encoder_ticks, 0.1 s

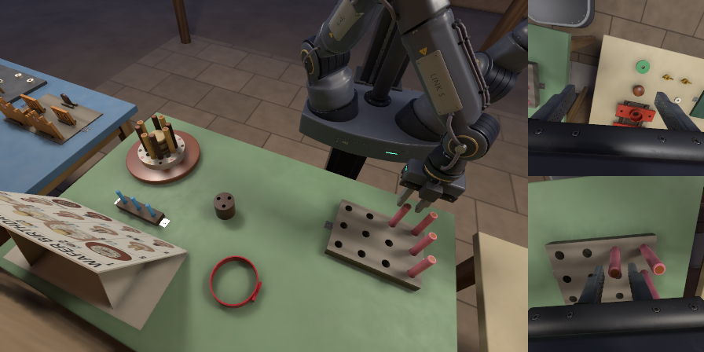R joints -39 52 4 96 -24 49 69, 379 92 133, 0 0 -100, 14 99 0, 32. L joints 17 2 -15 104 -18 64 -25, 331 440 264, 0 0 -100, 0 100 0, 110. Torso joints 578. Base. Camera 813 -168 659, -61 -16 -78, -28 96 3
1601,2638,2099,3143,1770,2604,2835,32,2239,2076,1882,3232,1839,2777,1769,110,578,0,0,2048

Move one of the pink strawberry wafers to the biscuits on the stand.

1604,2664,2088,3151,1760,2564,2840,32,2239,2076,1882,3232,1839,2777,1768,110,579,0,0,2048
